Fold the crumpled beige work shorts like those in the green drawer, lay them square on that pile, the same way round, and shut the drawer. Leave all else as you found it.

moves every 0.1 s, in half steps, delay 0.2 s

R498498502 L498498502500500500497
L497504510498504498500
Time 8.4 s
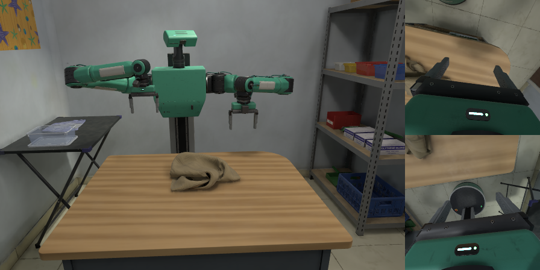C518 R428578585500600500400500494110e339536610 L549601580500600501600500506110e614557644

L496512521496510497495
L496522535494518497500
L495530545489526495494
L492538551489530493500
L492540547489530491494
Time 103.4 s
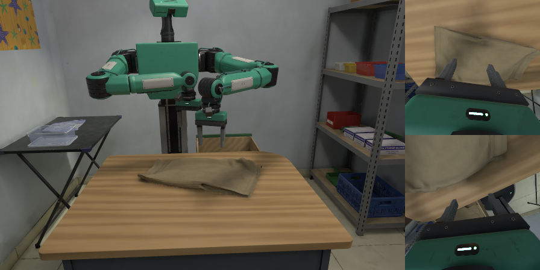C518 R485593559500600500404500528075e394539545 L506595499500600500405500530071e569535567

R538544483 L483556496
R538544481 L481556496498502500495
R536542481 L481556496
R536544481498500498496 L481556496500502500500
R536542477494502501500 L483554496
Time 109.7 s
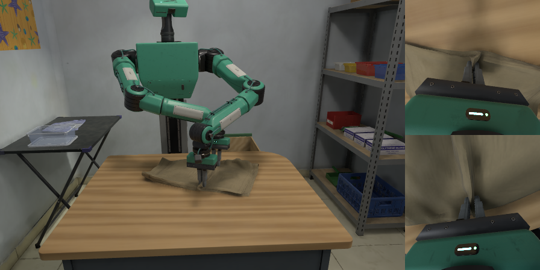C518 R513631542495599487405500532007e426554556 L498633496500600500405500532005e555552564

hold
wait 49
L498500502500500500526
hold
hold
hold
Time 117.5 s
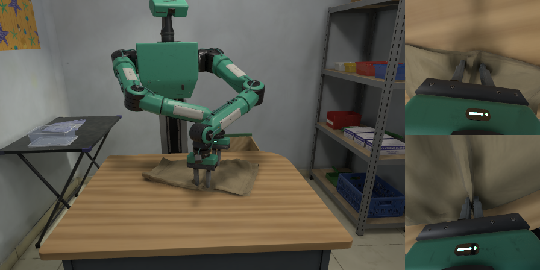C518 R513631542496599487405500532007e425554556 L497633496500600500405500533035e555552564

L500504502500500500490
L500504502500500500490
hold
L500504502500498498490
hold
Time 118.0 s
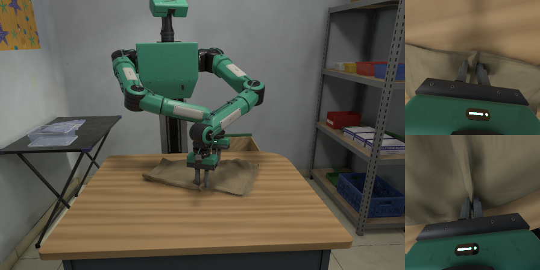C518 R513631542496599487405500532007e426554556 L497633496500600500405500533023e555553564

L500506502500500500493
L500506502500500500493
hold
hold
hold
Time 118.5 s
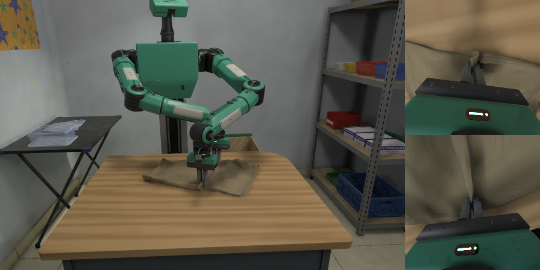C518 R513631542496599487405500532007e426554556 L497633496500600500405500532008e556553564

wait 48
R497492504500496500500 L502490502502498500500
R495476505502494500500 L504476503502494500500
R493462507502492500500 L506462503500492500500
R491454509500492500500 L507452505498492498500
R491448511500490500500 L511444505498490498500
R491444511502488500500 L511442505500488500500
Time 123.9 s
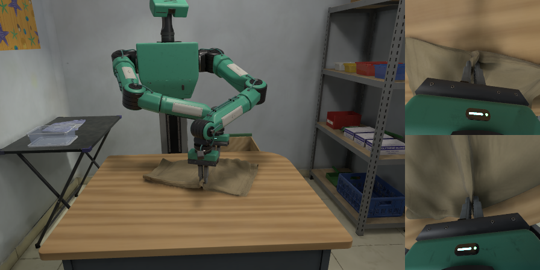C518 R512625543497599487404500527007e423551553 L499627496500600500404500527008e559550565

R491440509502488500500 L511438505500488500500e516468500
R489438509502488500500 L511434505500486500500
R487434510502486500500 L513430506500486500500
R489432511502486500500 L513430508502486500500
R489428511502486502500 L513426508502486500500
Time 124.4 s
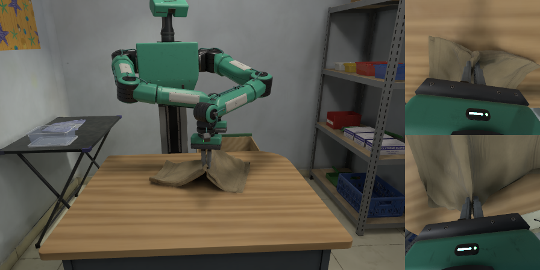C518 R510609545499599488401500515007e419542550 L503611497500600500401500516008e564542566

R489428511502486502500e487472492 L513426506500486500500
R489430509502484500500 L513426506500486500500
R489432509502486500500 L511430509500486500500e510466501
R489432507500486500500 L513428508500486500500
R489436509500486500500 L513432508500486500500
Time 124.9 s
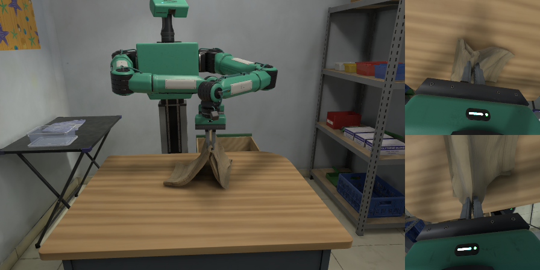C518 R508591547500599490400500502007e415533547 L506592498500600500400500503008e569533567

R489440509502488500500 L511436509500486500500
R489442507502488500500 L509440509500488498500
R491448505502488500500 L509446507500490498500
R491452505502490500500 L507450505500490500500
R493458505502492500500 L507456507502490500500
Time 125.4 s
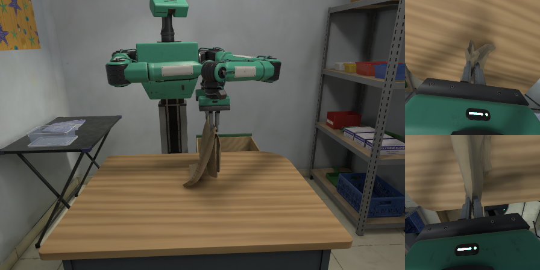C518 R505575549501600491400500490007e412524546 L510576500500600500400500491007e573526569

R493466505500494500500 L505464507500492500500
R495480505500496500500 L502476504500496500500
hold
hold
R498498502
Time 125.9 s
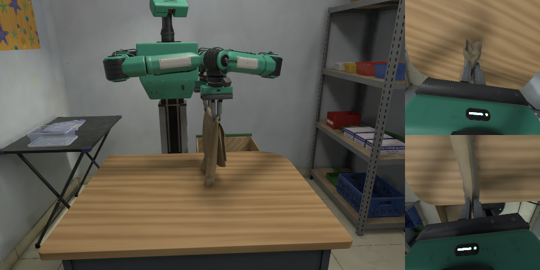C518 R504569549502600491401500486007e411521546 L512568501500600500401500486007e574523569

hold
hold
hold
R499496504
hold
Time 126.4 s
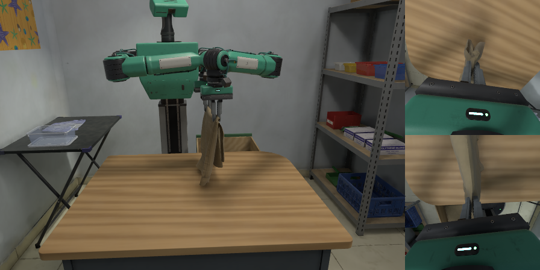C518 R504569549502600491401500486007e411521546 L512568501500600500401500486007e573523569

hold
hold
hold
hold
hold
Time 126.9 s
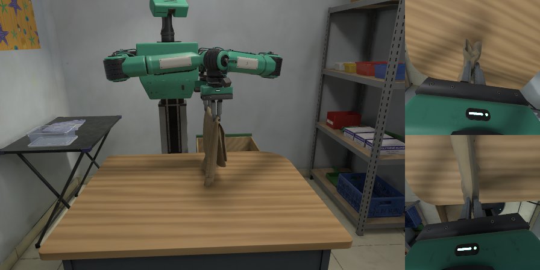C518 R505568550502600491401500486007e411521546 L512568501500600500401500486007e573523569

hold
hold
hold
hold
hold
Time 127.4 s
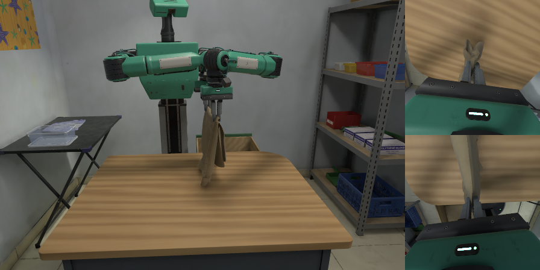C518 R505568550502600491401500486007e411521546 L512568501500600500401500486007e573523569

hold
hold
hold
hold
hold
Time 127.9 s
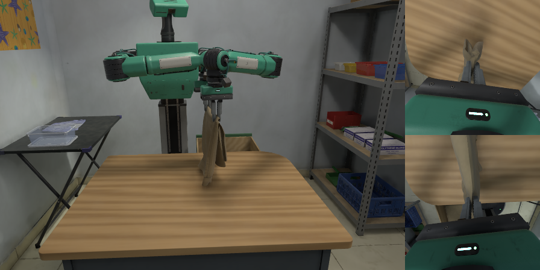C518 R505568550502600491401500486007e411521546 L512568501500600500401500486007e573523569

hold
hold
hold
hold
hold
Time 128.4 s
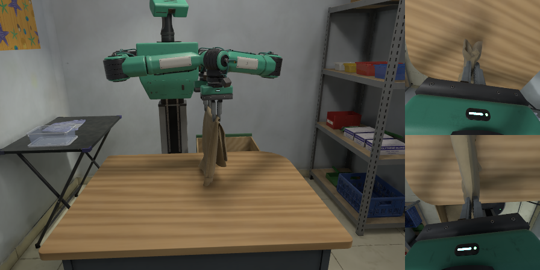C518 R505568550502600491401500486007e411521546 L512568501500600500401500486007e573523569

hold
hold
hold
hold
R497496508500494500500 L507494509500494500500e509492505
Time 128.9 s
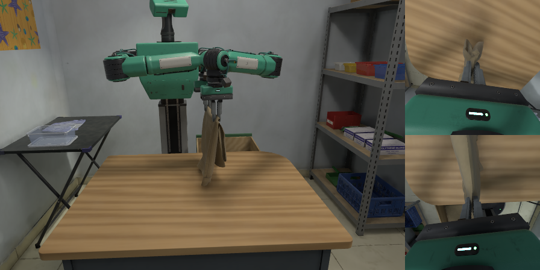C518 R505568550502600491401500486007e411521546 L512568501500600500401500486007e573523569

R498492514500488502500 L518492518500488500500
R498490518500484502500 L527488523500484500500
R500488518502484500500 L529488525500482500500
R498488518502482500500 L531488526500480500500
R498488518500480502500 L532488528500480498500
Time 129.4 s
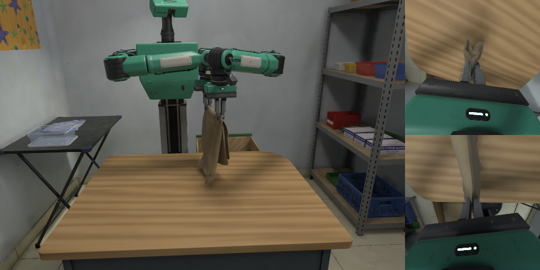C518 R505567552502600492403500476007e412520546 L517567505500600500403500475007e579522573

R498488520500480502500 L534486532500478498500
R500488520502478502500 L539486536500476500500
R500488520502476502500 L541486539500474500500
R500486520502476500500 L541486541500474500500
R500486520502474500500 L542486545500472500500
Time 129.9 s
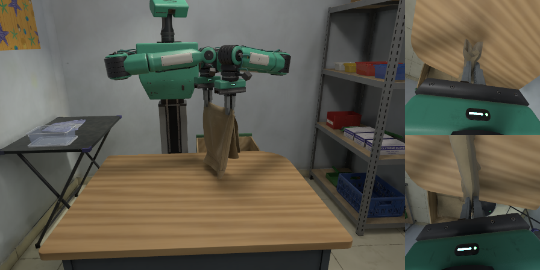C518 R505565557502600493410499457007e413519546 L527564513500600500410500456007e588522582

R502486520500474502500 L544486547500470500500
R504488520500472502500 L544486549500470500500
R504488520502472502500 L547486551500470500500e537494552
R504488518502472502500 L545488553500470500500e535492554
R506488517502472502500 L543488553500468500500
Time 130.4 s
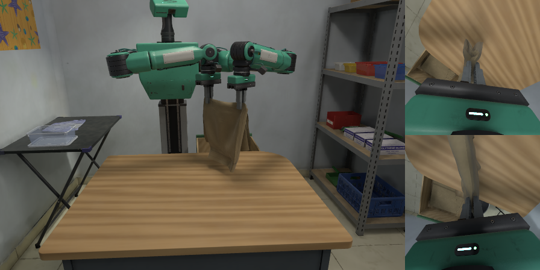C518 R507562562502600495423499436007e415517547 L540562525500600500426500433007e599521595

R508490515502470502500 L541488555502468500500
R510488513500470500500 L543488557502468500500
R510490513500472500500 L541490557500470500500
R512490513500472502500 L537490558500470500500
R512492513502472502500 L535492558500470500500
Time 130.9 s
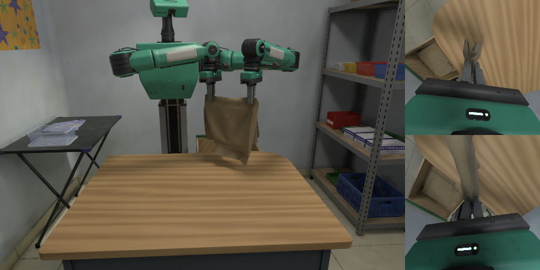C518 R510559565502600497442499418007e418516548 L552559539500600500448500415007e608521612

R511492511502472502500 L535492556502470500500
R513494510502474502500 L531494555502472500500
R515494508500476502500 L528494551500474500500
R513494508500476500500 L526494551500474500500
R513494508500476500500 L524494549500474500500
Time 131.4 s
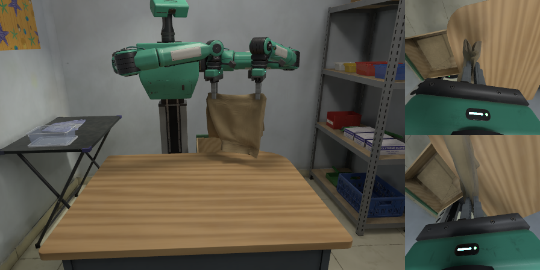C518 R514558567501600499464499407007e423516549 L561558554500600500472500404007e613521628

R513496508500478500500 L522494546500478498500
R515496506500480502500 L520494544500478498500
R513496506502482502500 L517496540502480500500
R513496506502484500500e519490508 L515496536502482500500
R511496505500486500500e511478507 L512496533500484500500
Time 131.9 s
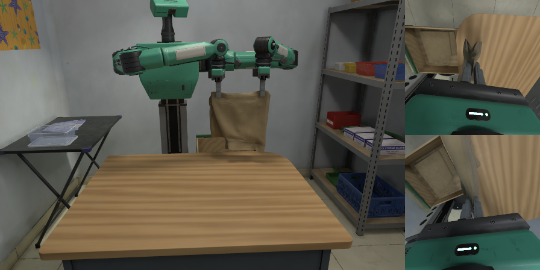C518 R518557569500600500483500401007e427515551 L568557565500600500493500400007e615521642

R509496505500486500500e515476508 L510494529500486500500
L504496520500492500500
hold
hold
hold
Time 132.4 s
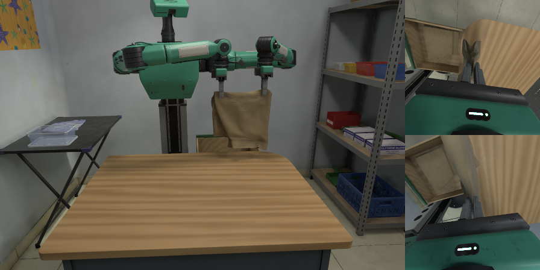C518 R521557569500600500492500400007e429511552 L570557571500600500503500400007e616521649

hold
hold
hold
hold
hold
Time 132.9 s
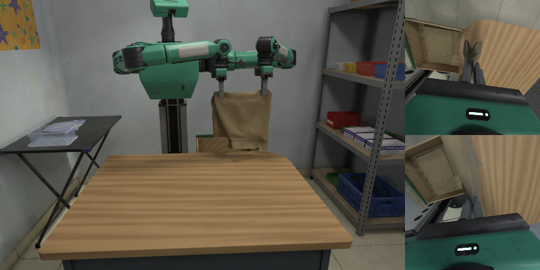C518 R521557569501600500492500400007e429511552 L570557571500600500503500400007e616521649

hold
B498500500
L498496502 B488500500
B472500500
B457500500
